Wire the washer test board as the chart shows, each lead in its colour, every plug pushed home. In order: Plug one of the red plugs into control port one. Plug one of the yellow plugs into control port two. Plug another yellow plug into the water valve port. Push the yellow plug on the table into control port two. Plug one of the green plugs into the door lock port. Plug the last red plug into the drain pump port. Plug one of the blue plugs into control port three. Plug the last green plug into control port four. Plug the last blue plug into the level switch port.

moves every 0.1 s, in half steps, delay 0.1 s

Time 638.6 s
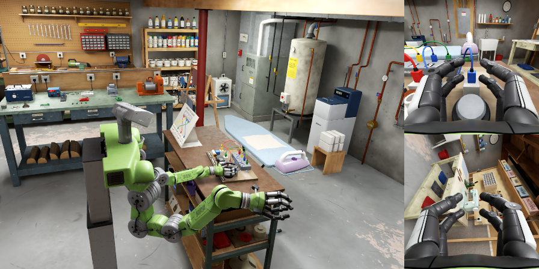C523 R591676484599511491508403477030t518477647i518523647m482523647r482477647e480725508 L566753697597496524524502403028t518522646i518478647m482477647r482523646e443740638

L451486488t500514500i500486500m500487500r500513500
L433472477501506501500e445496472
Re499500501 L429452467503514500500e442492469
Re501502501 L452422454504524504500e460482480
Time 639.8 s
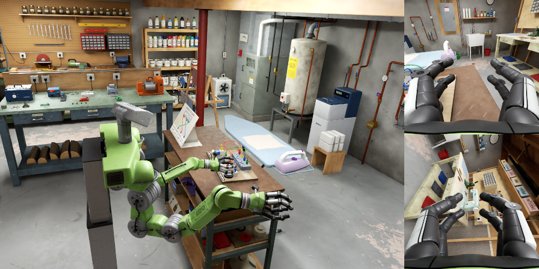C523 R591676484599511491508403477030t518477647i518523647m482523647r482477647e480725508 L558727656599504514514507401069t518543646i518458647m482458647r482542646e425739620

L509516457498488491500
L508516455496490490500
L506520456498492491500
L503512470499494493500
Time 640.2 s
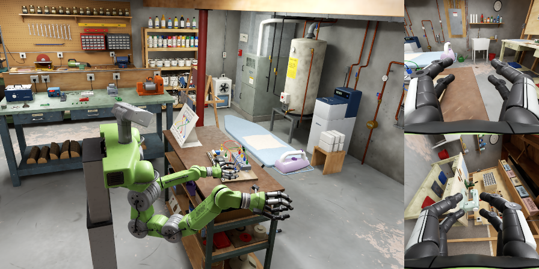C523 R591676484599511491509403477030t518477647i518523647m482523647r482477647e480725508 L561731647597499522522503403069t518543646i518458647m482457647r482543646e424741617

L499502490
L497500500
hold
hold
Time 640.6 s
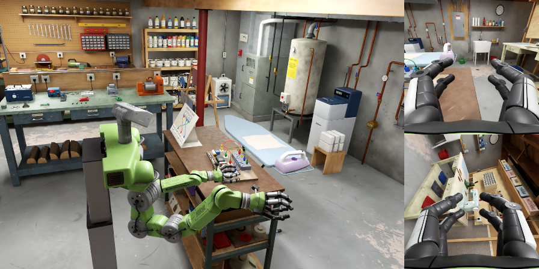C523 R591676484599511491508403477030t518477647i518523647m482523647r482477647e480725508 L561732644597496524524502403069t518543646i518458647m482457647r482543646e424744617

hold
hold
L497498503
hold
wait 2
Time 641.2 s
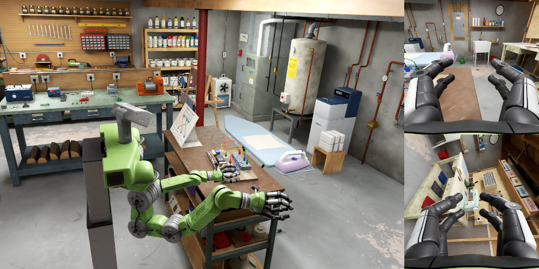C523 R591676484599511491508403477030t518477647i518523647m482523647r482477647e480725508 L561732644597496524524502403069t518543646i518458647m482457647r482543646e424743617

hold
hold
hold
hold
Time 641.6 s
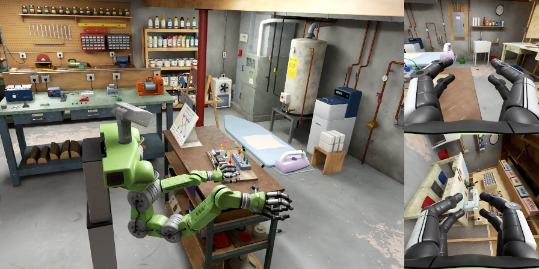C523 R591676484599511491508403477030t518477647i518523647m482523647r482477647e480725508 L561732644597496524524502403069t518543646i518458647m482457647r482543646e424743617

hold
hold
hold
hold
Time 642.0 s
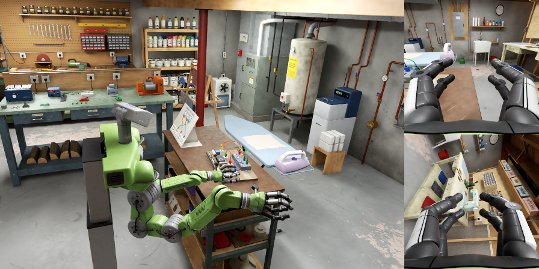C523 R591676484599511491508403477030t518477647i518523647m482523647r482477647e480725508 L561732644597496524524502403069t518543646i518458647m482457647r482543646e424743617

done
